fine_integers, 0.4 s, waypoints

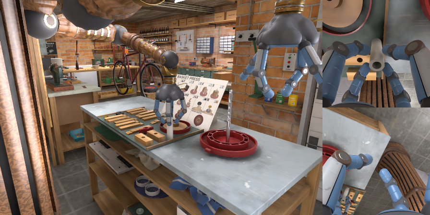R 456 -498 330, 0 0 -100, -90 43 0, 28, tips 0 -24 179, 143 0 160, 0 24 179, -146 0 157. L 533 0 107, 0 0 -100, 67 -74 0, 40, tips 0 30 179, 30 0 179, 0 -30 179, -29 0 179. Base. Camera -117 -721 439, 61 74 -27, 77 -64 -2
45556,-49783,33034,-16800,26517,31,2776,0,-2379,17872,14292,2,16034,0,2358,17878,-14648,2,15709,53253,39,10655,29290,11281,26,4000,0,2994,17863,2963,0,17898,0,-2966,17899,-2931,-1,17901,0,0,0

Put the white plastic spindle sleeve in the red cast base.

45562,-49781,33034,-16800,26518,33,2800,0,-2421,17846,14730,2,15601,0,2393,17893,-14719,1,15698,53246,30,10666,29289,11281,24,2669,0,2324,17862,2175,0,17902,0,-2178,17903,-2143,-1,17904,-3,-2,-3
